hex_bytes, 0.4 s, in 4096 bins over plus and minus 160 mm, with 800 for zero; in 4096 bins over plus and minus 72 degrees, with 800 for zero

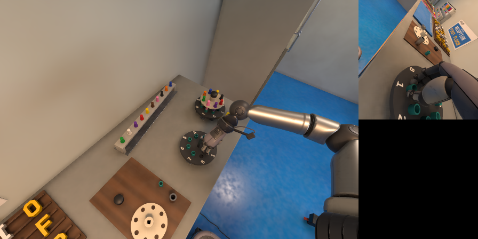R 163 575 296, -4 100 -2, -82 -4 -58, 8, tips 13 29 104, 20 50 105, 4 49 105, -8 36 47. Base. Camera 630, 6 79 61, 100 -8 0

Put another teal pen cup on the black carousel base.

80B8047AF800800800CB17F679C80F80485680F80085580F800800800800800800
